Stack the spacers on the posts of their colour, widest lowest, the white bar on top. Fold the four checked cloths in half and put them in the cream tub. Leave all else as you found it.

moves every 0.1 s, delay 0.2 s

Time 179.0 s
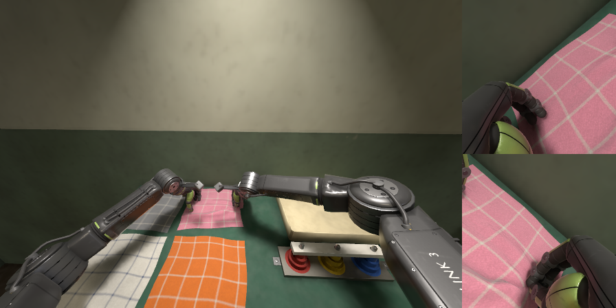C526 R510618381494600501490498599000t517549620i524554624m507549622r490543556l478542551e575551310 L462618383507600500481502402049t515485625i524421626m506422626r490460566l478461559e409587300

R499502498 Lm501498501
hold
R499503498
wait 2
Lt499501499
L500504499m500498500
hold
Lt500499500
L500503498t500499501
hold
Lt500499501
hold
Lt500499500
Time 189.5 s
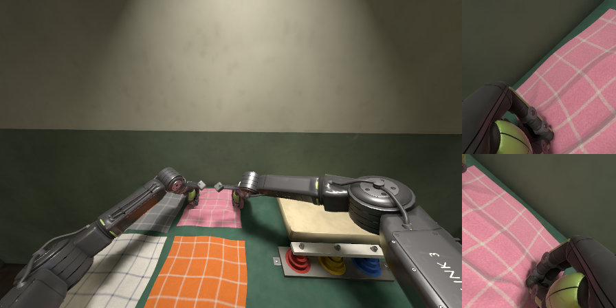C526 R510618380493600501490498599000t517549620i524554625m507548622r490543556l478542551e575550310 L463618385503600500479501402000t514463623i523454624m506442624r490460565l479461558e411586301

Lt501496501m500504501
Lt501495500m500505500
L500501498t501493500m500505500
R501496499 L500499498t501491499m500501499
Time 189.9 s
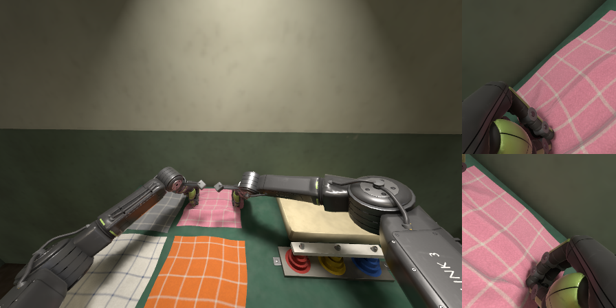C526 R510618380493600501490498599000t517549620i524554625m507548622r490543556l478542551e575550310 L463618385503600500479501402000t514462625i524454624m506443626r490460566l479461559e411586301

R501494499 L500496498t501501499i500489501m500497499
R501493500 L501493498t502518498i501479502m500485499
R500493499t501516492 L501491499t501518499
R501492499i497487495 L501491499t500513499i500486500m500491500
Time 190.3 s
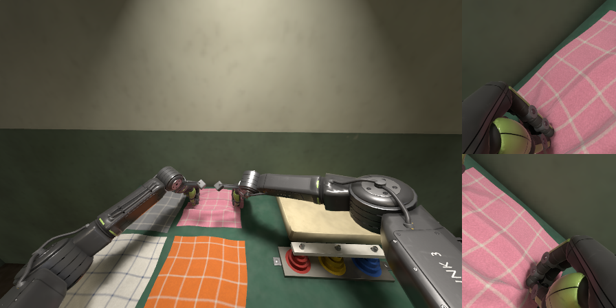C526 R510617380494600501489498599000t518549620i524555625m507548622r490543556l478542551e575550309 L463617384503600500479500402005t515463625i524445626m507439625r490460566l479461559e411585301

R501491499 L501491499
R501491499t501516492 L501492499m500501500
R500493499m498493497 L500494499
R500496499t501517492
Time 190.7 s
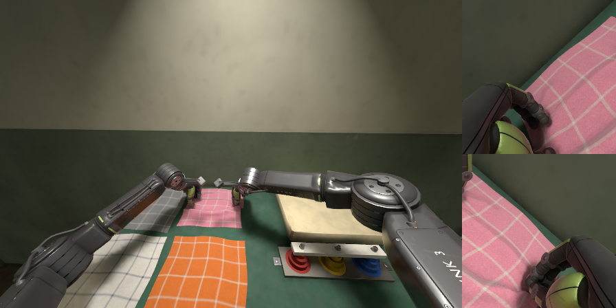C526 R510614380493600501490498599000t518549620i525554625m507548622r490543556l478542551e575548309 L463613384503600500479501402030t515475624i524431626m507430625r490460566l479461559e411584302

Rt501516492r500500499 Lt500500501
Rt500508496i498492497m500498499r500501498l500501498
Rt499499500i499496499m500502501
Rt498493502i499499500m500504503 L501499499i500499500
Ri499499500m500504502r500499502l501499502 Lt500505501i500492502m500497501r500500502
